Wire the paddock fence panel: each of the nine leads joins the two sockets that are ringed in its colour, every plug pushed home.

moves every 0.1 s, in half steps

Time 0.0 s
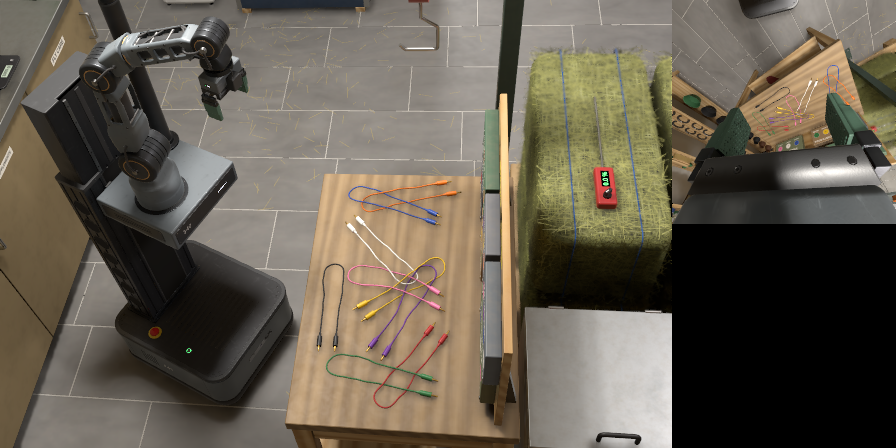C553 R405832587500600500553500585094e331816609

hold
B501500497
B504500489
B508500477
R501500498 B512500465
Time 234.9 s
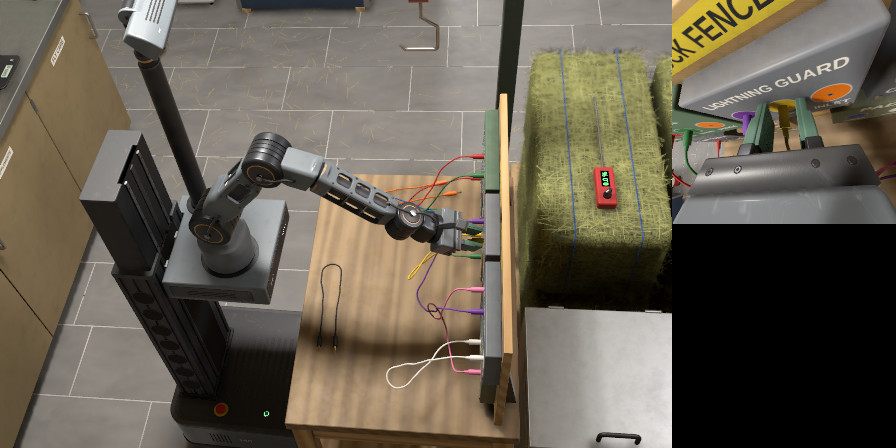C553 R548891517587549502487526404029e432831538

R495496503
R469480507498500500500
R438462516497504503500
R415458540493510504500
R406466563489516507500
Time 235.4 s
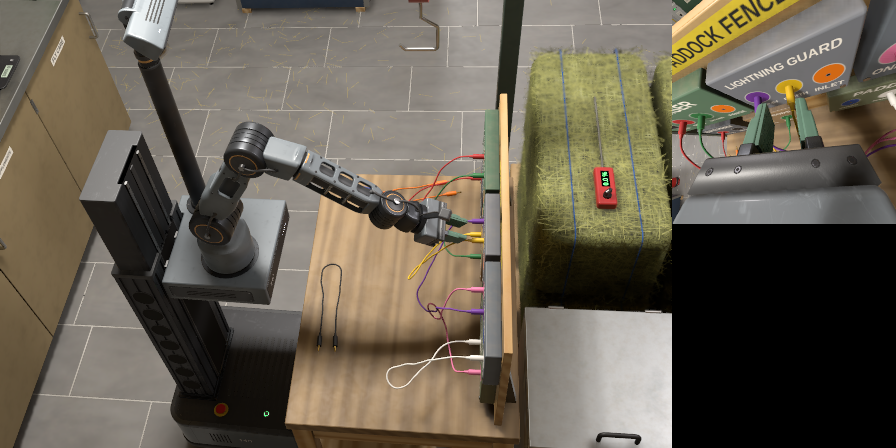C553 R537884522586550498484523404029e420823543

R407484577488516509500
R414500579490514509500
R420518578492512508500
R427528574494510508500
R435538573494510508500
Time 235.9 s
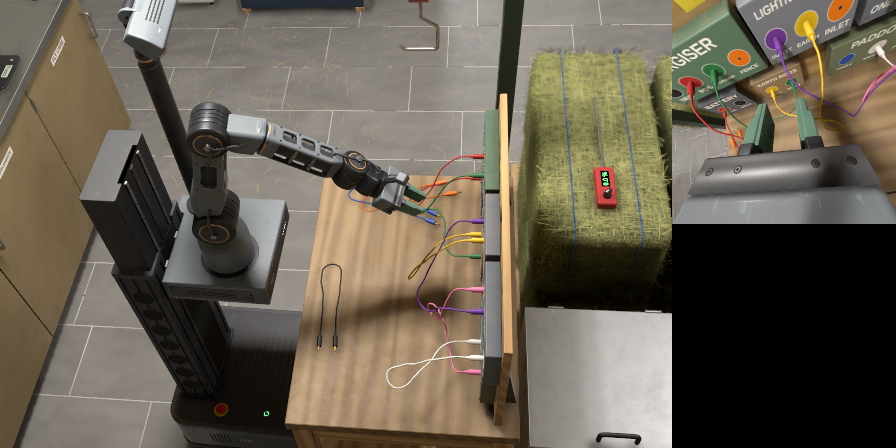C553 R515885542582555482471513405029e400817551

R439546572494510508500
R448554569493510506500
R455564572495510505500
R465570572495508503500
R475572571494508501500
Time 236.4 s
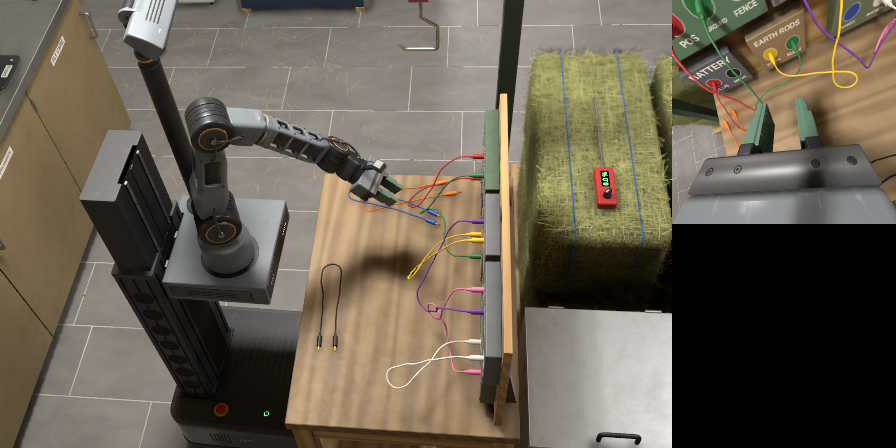C553 R502900562577558472462506408029e402817556

R485576569496508501500
R491580566496506501500
R496582563496506499500
R501584559496506499500
R505586558496506499500
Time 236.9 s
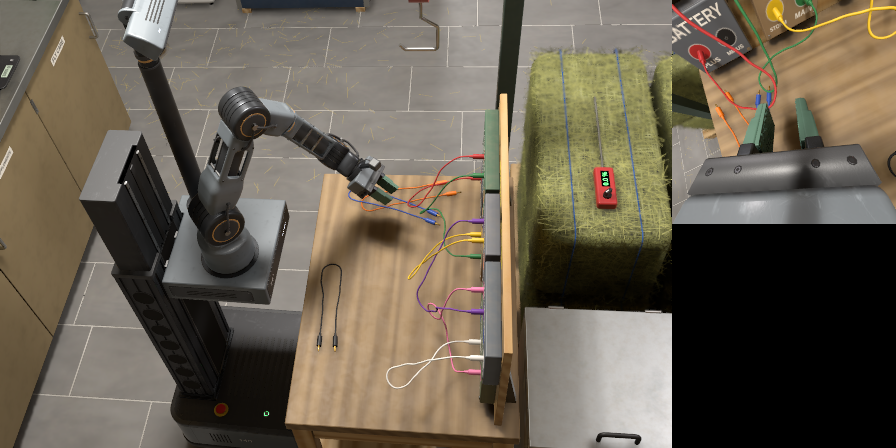C553 R500921580575556464455503411029e420826571

R508584554495508497500
R513582548495508495500
R519576539495506497500
R523562521498504499500
R526542504498502499500
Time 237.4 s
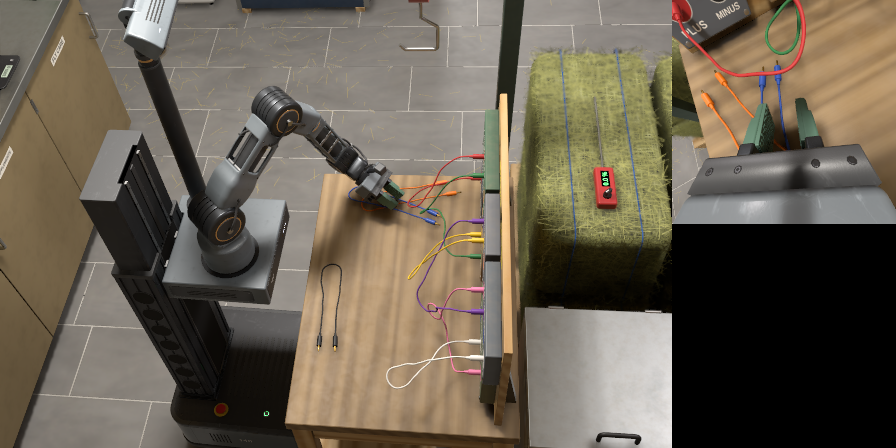C553 R504942591574552457450500414029e434843587

R519524495
R509512496
R504504499
hold
hold
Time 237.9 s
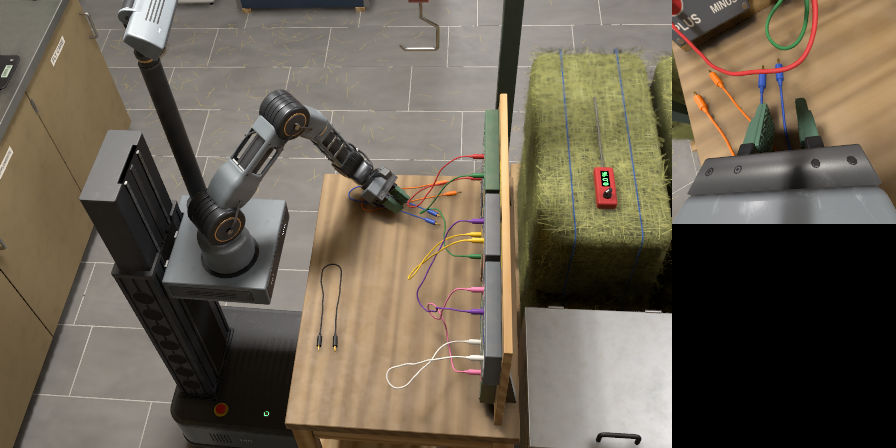C553 R507946590574552457450500414029e437846588

hold
R528506487500502500491
R556512477
R565512471
R556508468
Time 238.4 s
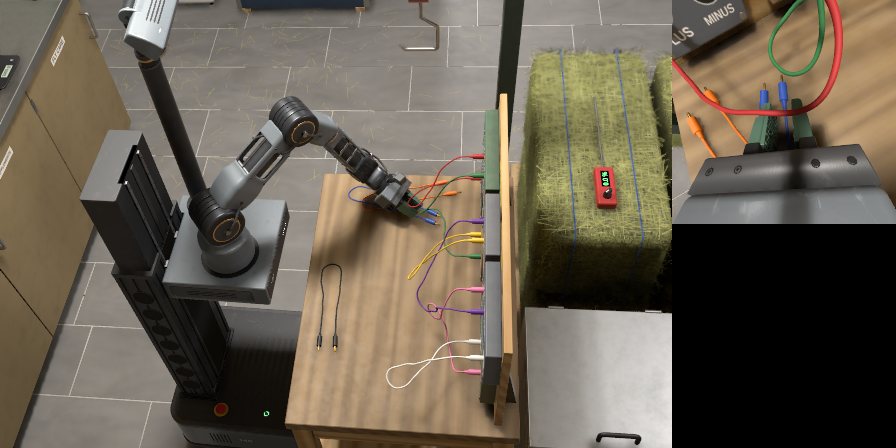C553 R518948585573552456449500414020e442850586

R545508473
R534512480
R524512488
R515514492
R507512496
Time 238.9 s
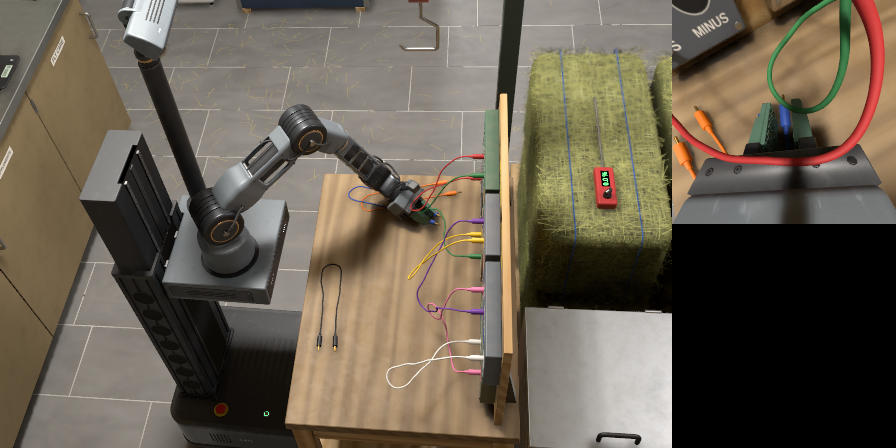C553 R525951581573552456449499414020e448854582

R501508498
R500504500
hold
hold
R500504500500500500480
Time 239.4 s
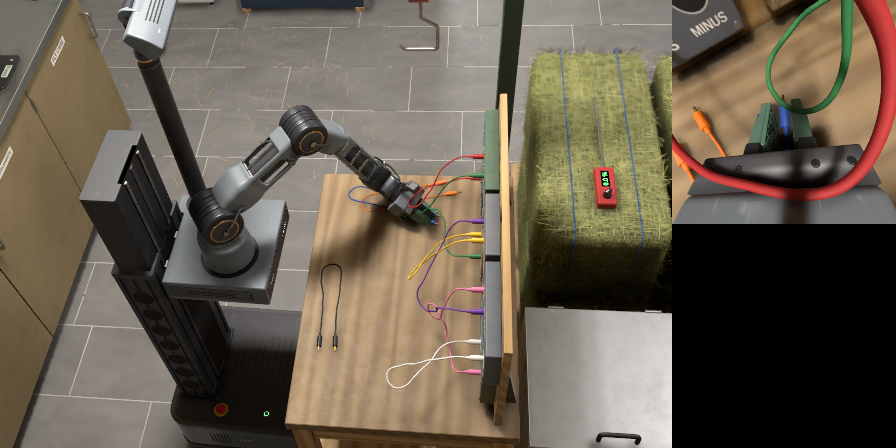C553 R526951581574551456449500414020e448855582

hold
hold
hold
hold
R497504495
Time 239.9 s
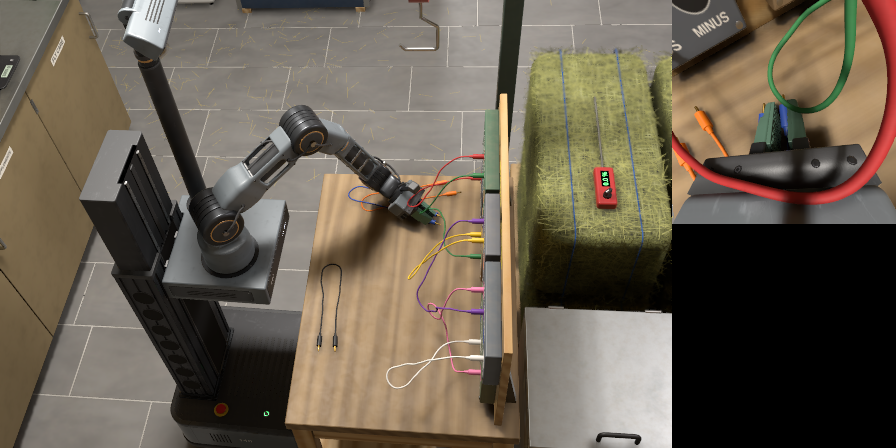C553 R526951581574551456449501414012e448855583

hold
hold
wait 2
R478490511
R453476527
R433464540500498500500
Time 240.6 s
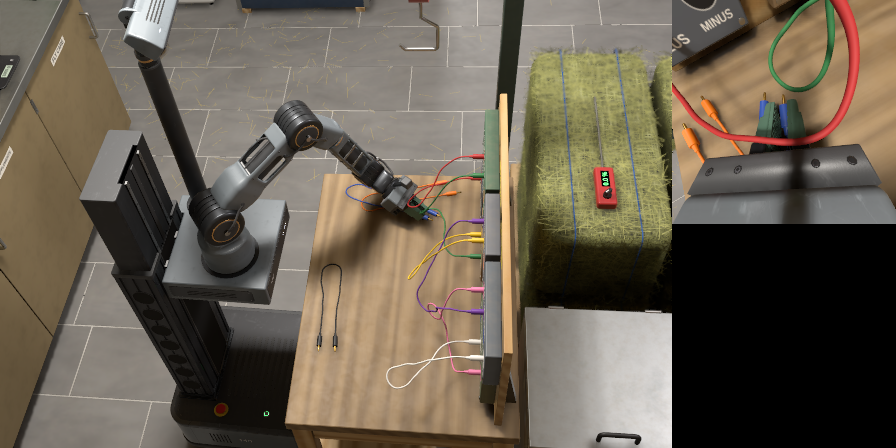C553 R519948585574551456449500414012e445852584

R423460547500496500500
R424448546
R430432543500498500500
R443418536500498500500
R454408531500498502500
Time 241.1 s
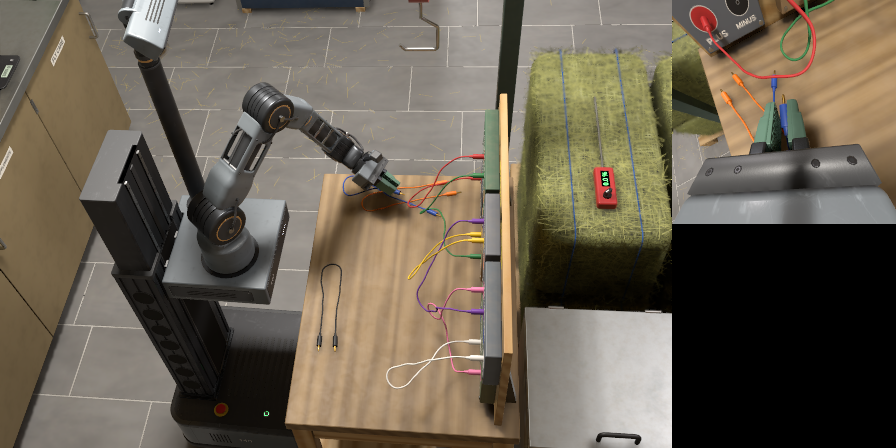C553 R501931596575551459452500412012e429838586

R463402527500498502500
R467398526500498500500
R470398523
R472398523498498500500
R474396520500496500500
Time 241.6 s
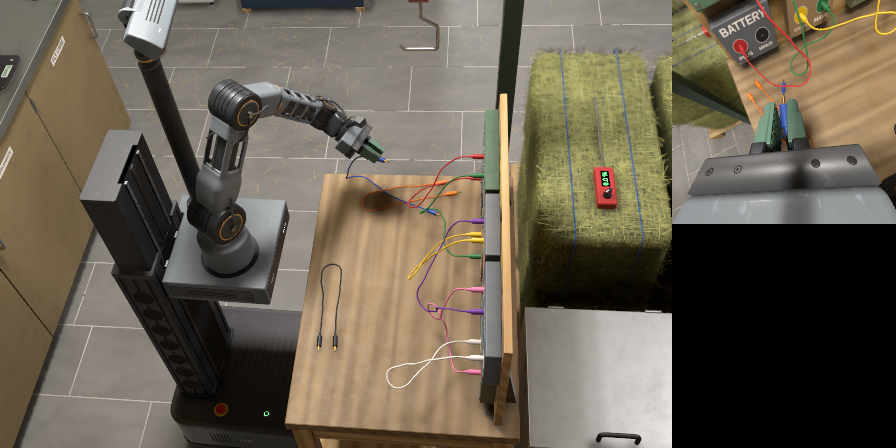C553 R492903603576552460454500411012e412824577

R476398520
R478398519500498500500
R480394519
R481394515500498498500
R485394514500496498500
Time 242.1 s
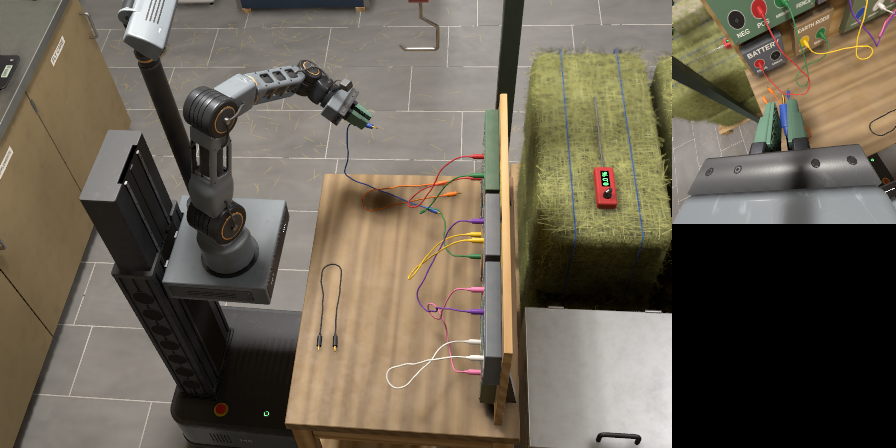C553 R486875608577551462456500410012e400818567

R488394511
R490394509500498500500
R490398509500498500500
R492402508500498500500
R496404507500498500500
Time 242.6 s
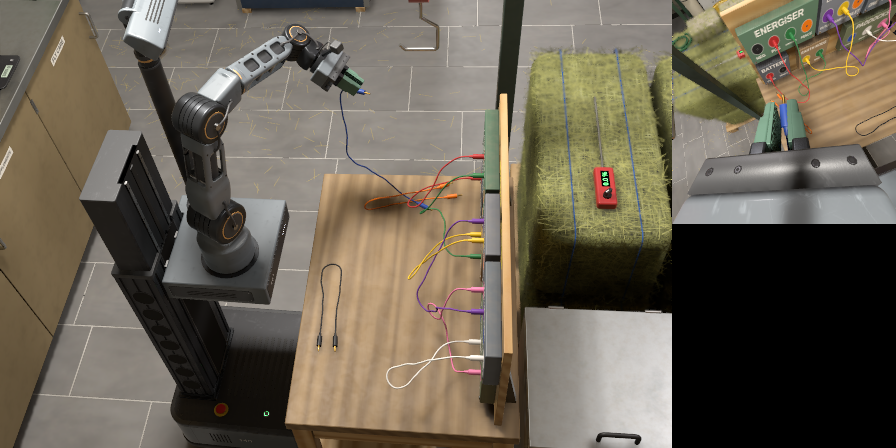C553 R483847610578552464458500409012e395817561

R497412505500498500500
R497420503500498498500
R499426502500498498500
R500430502500498500500
R502436500500498500500
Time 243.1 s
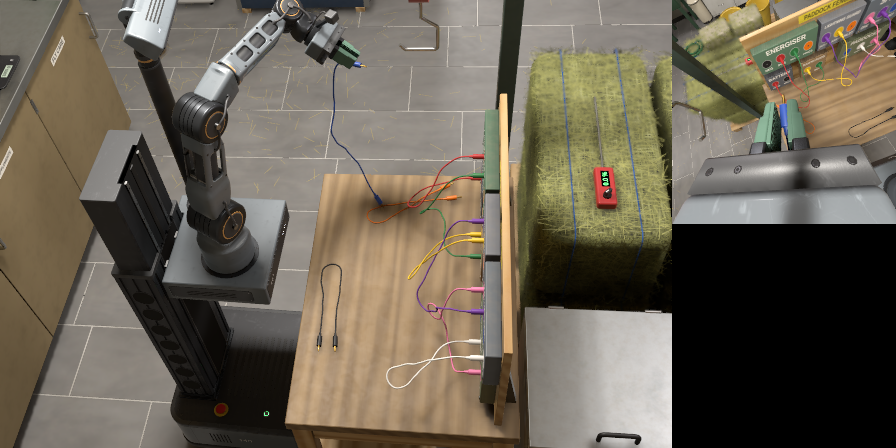C553 R483826611578552466460500408012e395817561

R503442497
R505446495
R505450495500498500500
R505452495
R506458492
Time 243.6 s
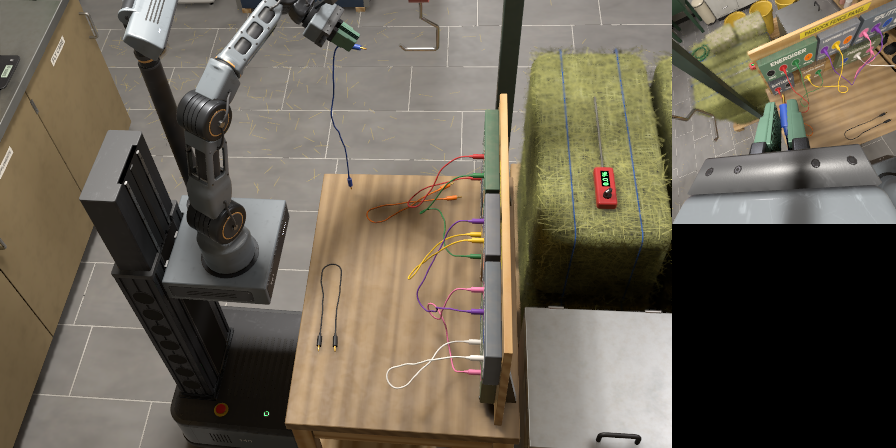C553 R484812609579552467461500408012e397817564

R508462492
R506464492500498498500
R505466495
R505470495
R507474494
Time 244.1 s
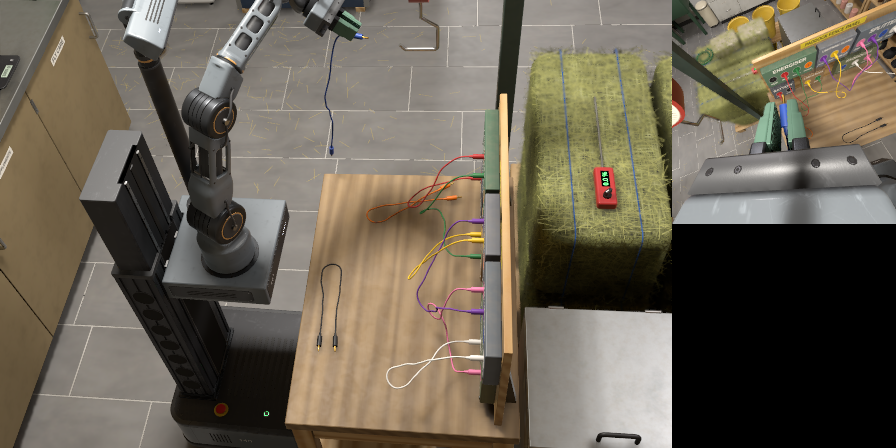C553 R485804608579551467462500408012e399818566

R504478493
R503484495
hold
R502498500
hold
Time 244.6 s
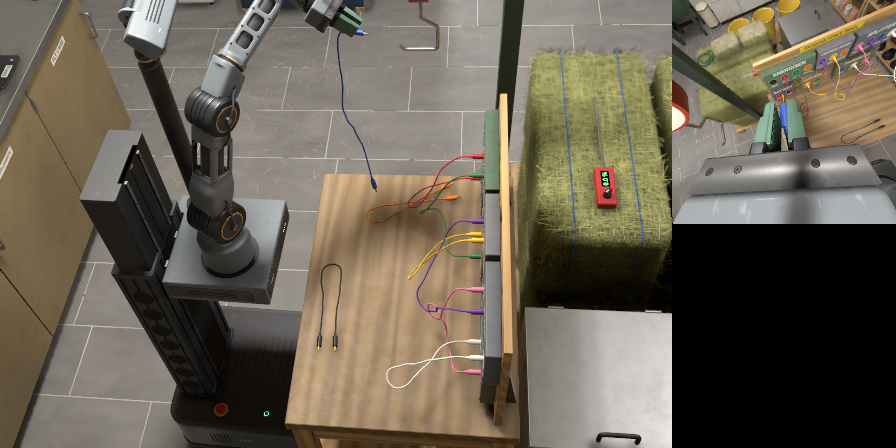C553 R486801607579551467462500408012e401819567

hold
hold
hold
hold
hold
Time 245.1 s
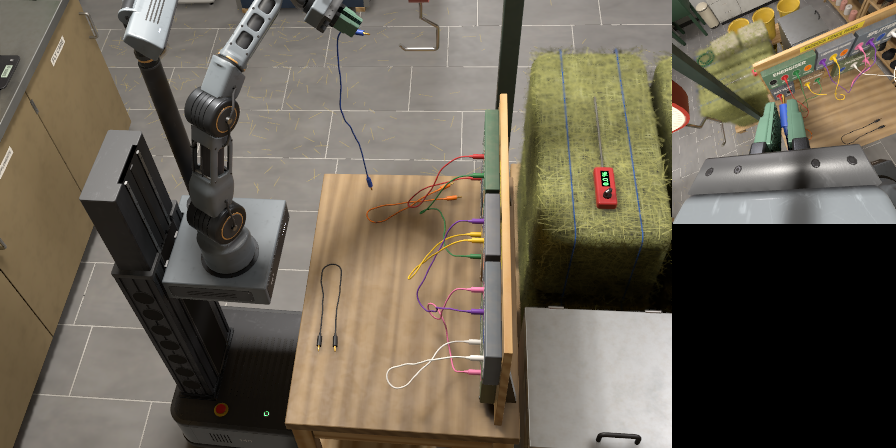C553 R486801607579551467462500408012e401819567

hold
hold
hold
hold
hold
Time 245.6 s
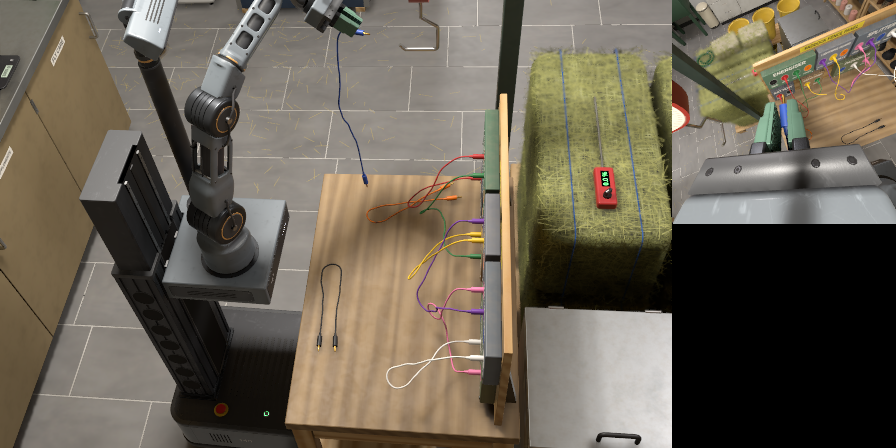C553 R486801607579551467462500408012e401819567

hold
hold
hold
hold
hold
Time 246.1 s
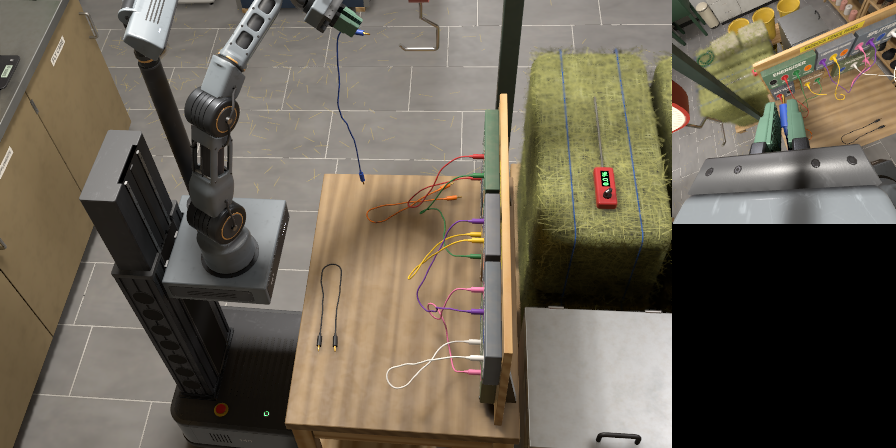C553 R486801607579551467462500408012e401819567

hold
hold
hold
hold
hold
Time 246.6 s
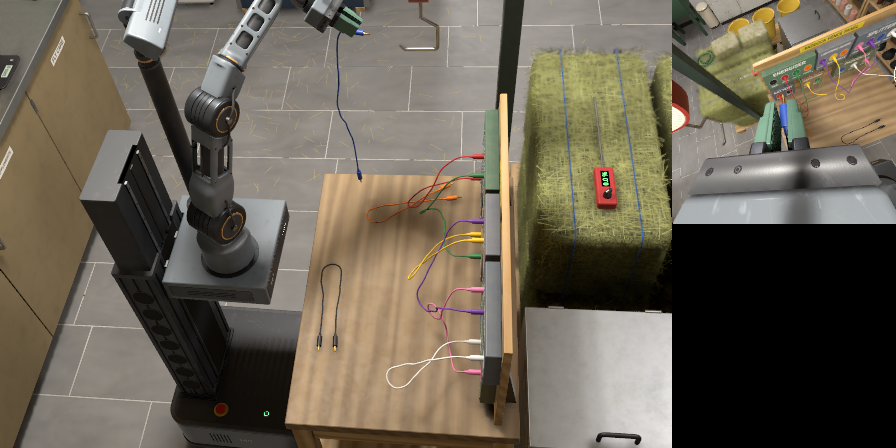C553 R486801607579551467462500408012e401819567

hold
hold
hold
hold
hold
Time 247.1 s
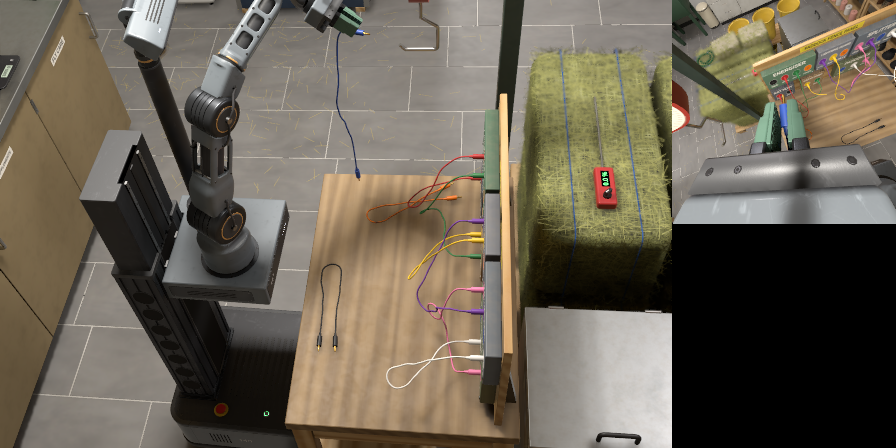C553 R486801607579551467462500408012e401819567

hold
hold
hold
hold
hold
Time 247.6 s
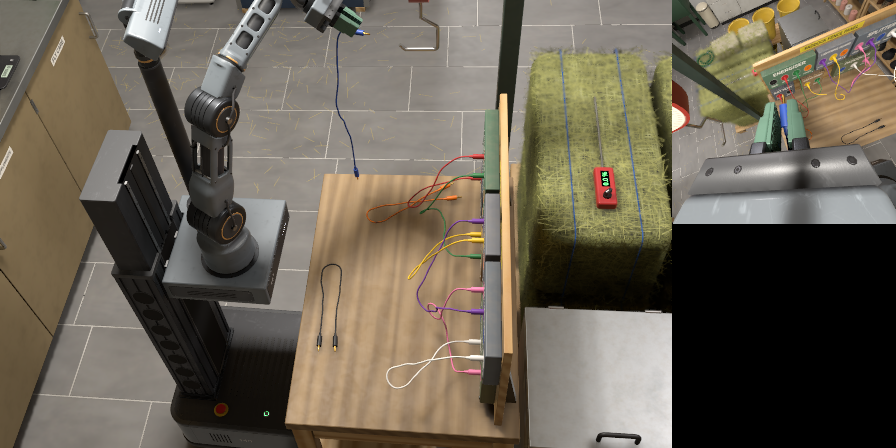C553 R486801607579551467462500408012e401819567

hold
hold
hold
hold
hold
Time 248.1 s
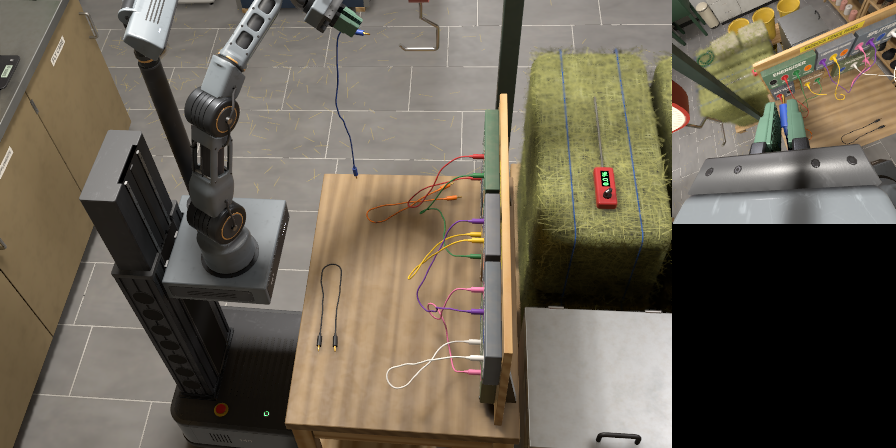C553 R486801607579551467462500408012e401819567

hold
hold
hold
hold
hold
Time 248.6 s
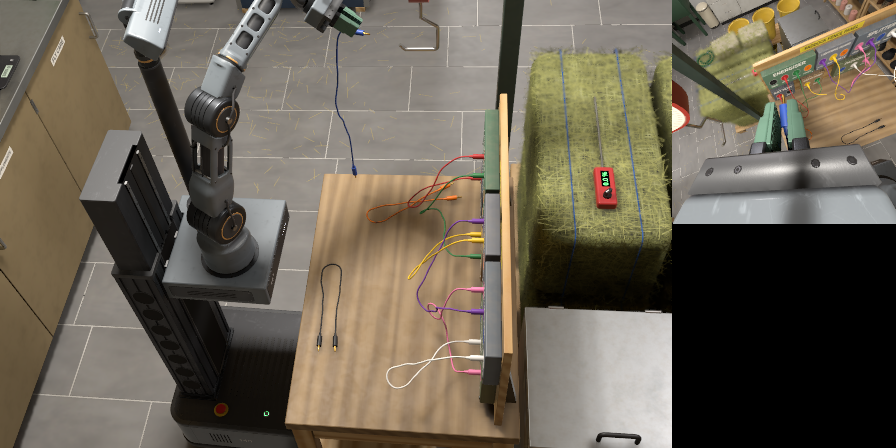C553 R486801607579551467462500408012e401819567

hold
hold
hold
hold
hold
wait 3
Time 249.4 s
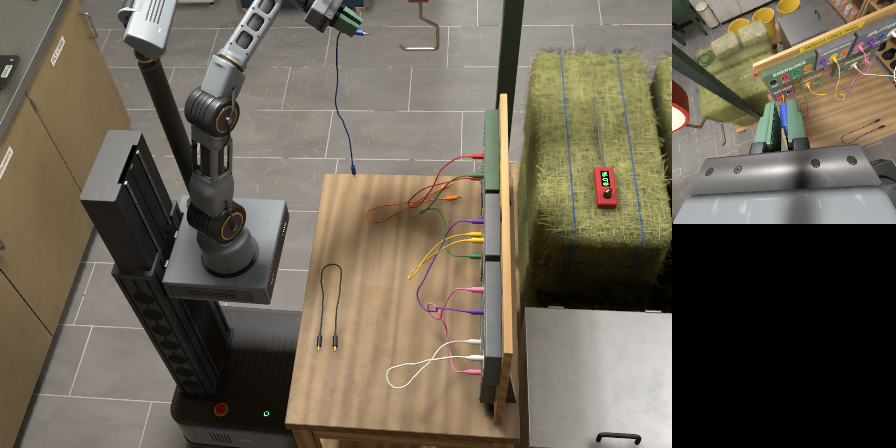C553 R486801607579551467462500408012e401819567

hold
R504504454495500495500
R506508408489502488500
R504508384490504484500
R505508388490504484500
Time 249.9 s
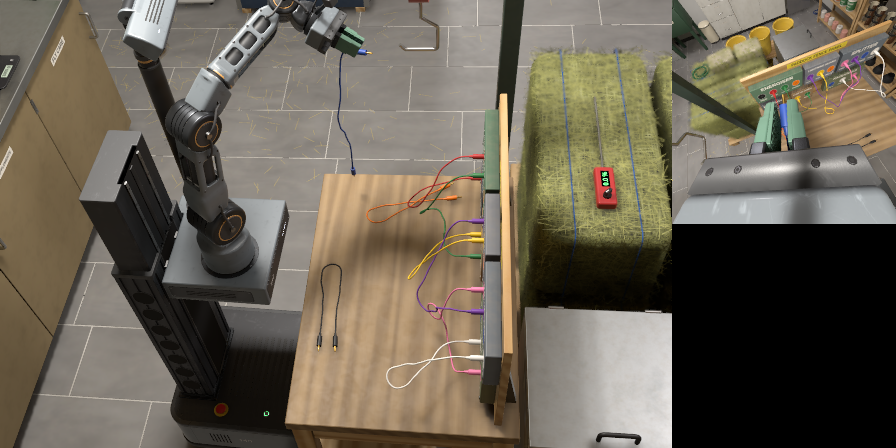C553 R487802588583541463460498408012e392816556

R508510391490506484500
R505510388492508485500
R504510386492508485500
R505510390491510486500
R505510390491512486500
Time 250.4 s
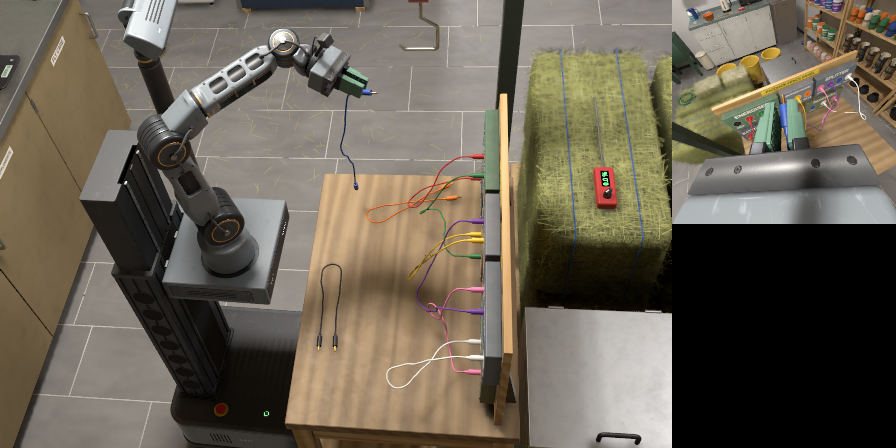C553 R488805558585526454453496412012e376817545

R505510388491514488500
R505512388490514490500
R505512388490514492500
R504512386490514492500
R504516394490514494500
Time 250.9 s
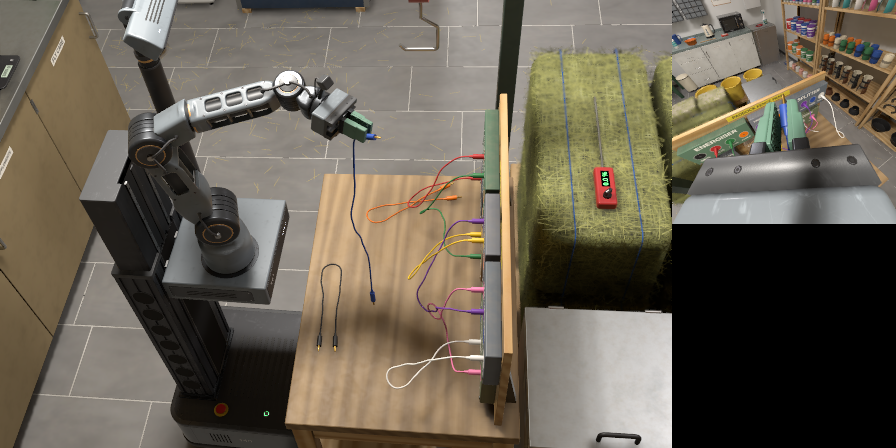C553 R489809529580514442442492419012e367818548

R507534422490506500500
R510552455491496506500
R508562465492492508500
R507564461494492510500
R507566451496494511500
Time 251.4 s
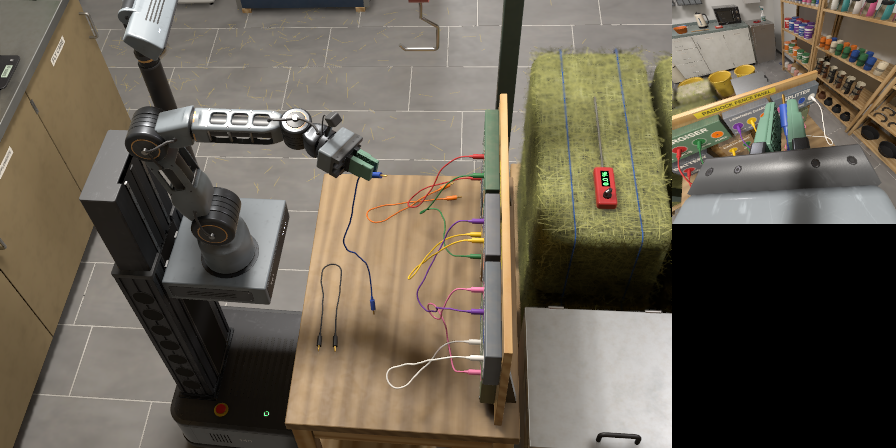C553 R491824515581515444446483418012e366819553

R507566443499496513500
R508568437501498512500
R510572430503498514500
R513572425506498515500
R513568423505498513500
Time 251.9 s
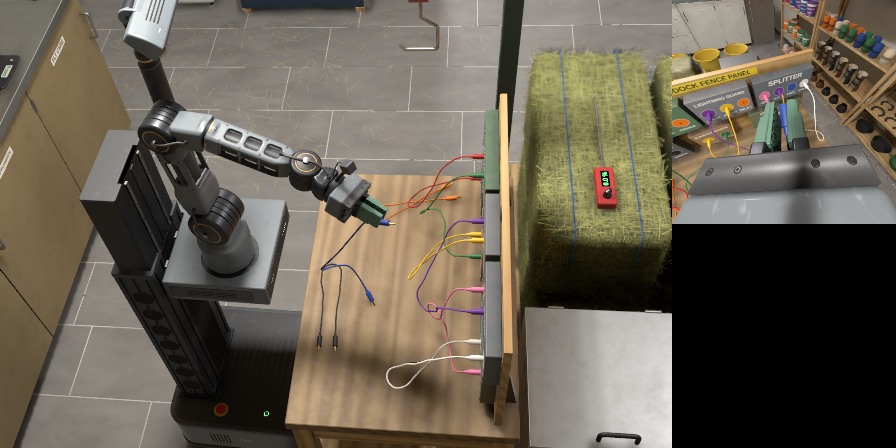C553 R494842497580526447451478416012e375817556

R515568421507498513500
R517566422511496512500
R522566425513494511500
R525568431512492509500
R530568434512490509500
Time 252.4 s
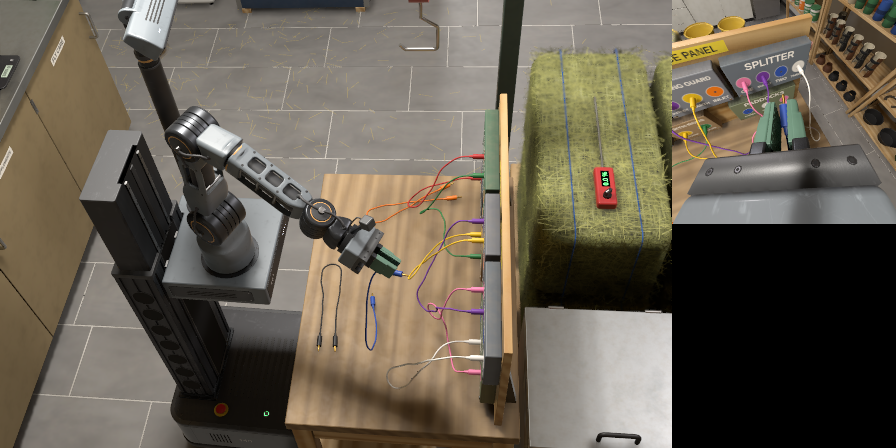C553 R499861477580540455458483411012e392816548

R535568437514488509500
R539570440516484507500
R545568445515482505500
R550568451513482505500
R555568461513480503500
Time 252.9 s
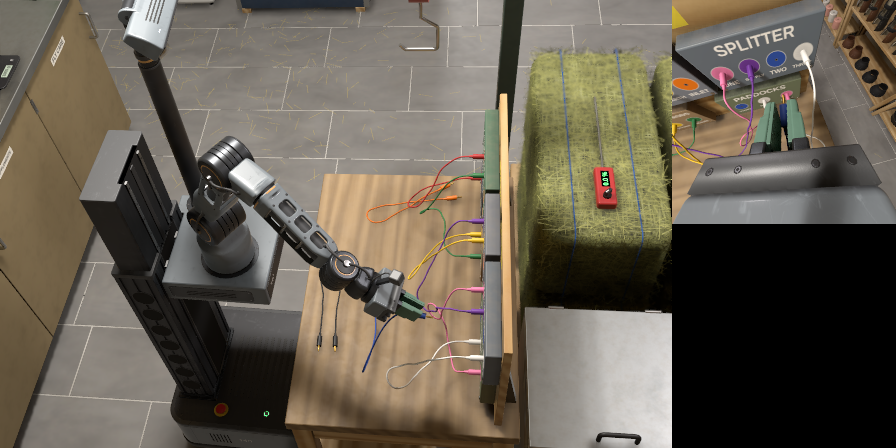C553 R511880461583550474474493404012e411822530

R559562470513476501500
R560554476510476500500
R560536484506484501500
R555516491
R549504497
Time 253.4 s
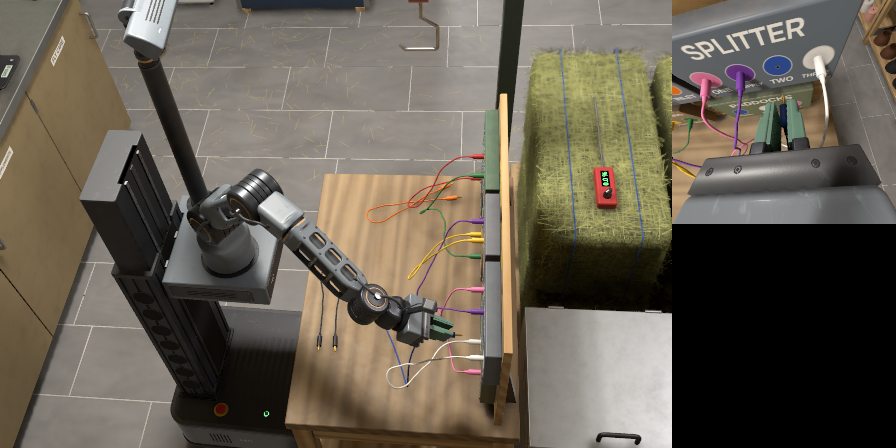C553 R526890456585552489487500401012e425835516

R538502497
R524500498
R512498499
R506498501
hold
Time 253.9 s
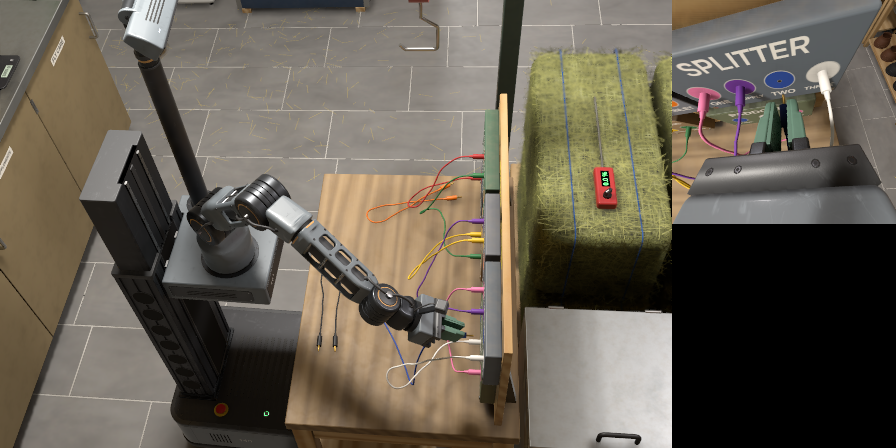C553 R531891456585552489487500401012e429839514

R500500500
hold
hold
hold
R513498501
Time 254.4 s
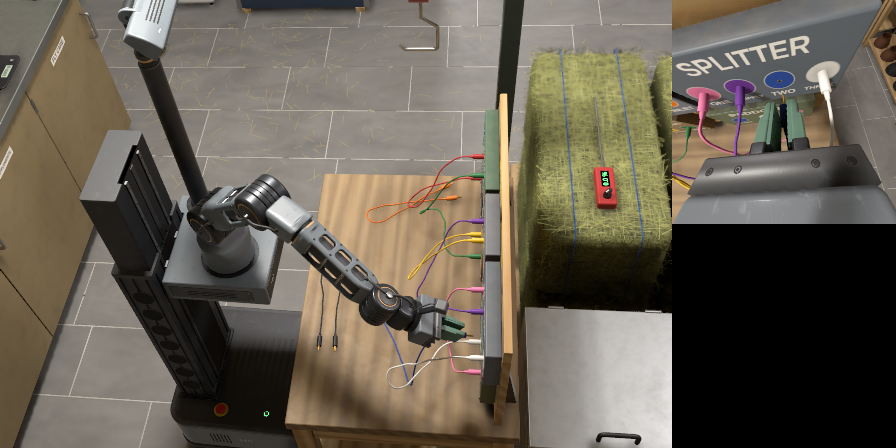C553 R531891455585552489487500401012e429839514

R523496503
R523500501
R516500498
R514498497
R518500498
